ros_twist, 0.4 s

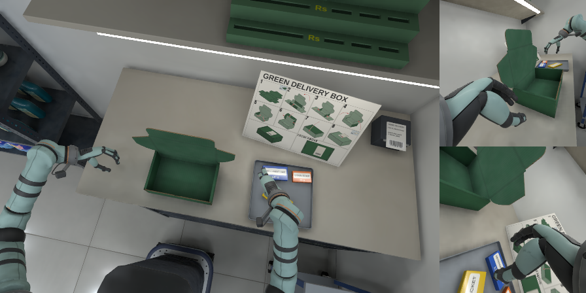R 519 -324 988, 20 -11 -97, 86 50 12, 61, tips 13 2 104, 18 76 105, 3 76 105. L 484 223 989, -25 -56 -79, -81 57 -15, 27, tips 12 -19 105, 18 -59 105, 3 -59 105. Base. Camera 314 -193 1861, 34 6 -94, 19 -98 1

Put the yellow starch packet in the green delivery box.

right_twist: {linear: {x: -0.010, y: -0.043, z: -0.039}, angular: {x: 0.12, y: 0.08, z: -0.62}}
right_gripper: {position: 0.073}
right_thumb: {thumb_x: 0.000, thumb_y: -0.016, thumb_z: -0.001}
right_index: {index_x: 0.000, index_y: 0.013, index_z: -0.001}
right_middle: {middle_x: 0.000, middle_y: 0.016, middle_z: 0.000}
left_twist: {linear: {x: 0.001, y: 0.001, z: -0.001}, angular: {x: 0.00, y: 0.00, z: 0.00}}
left_gripper: {position: 0.027}
left_thumb: {thumb_x: 0.000, thumb_y: 0.000, thumb_z: 0.000}
left_index: {index_x: 0.000, index_y: 0.000, index_z: 0.000}
left_middle: {middle_x: 0.000, middle_y: 0.000, middle_z: 0.000}
cmd_vel: {linear: {x: 0.000, y: 0.000}, angular: {z: 0.000}}
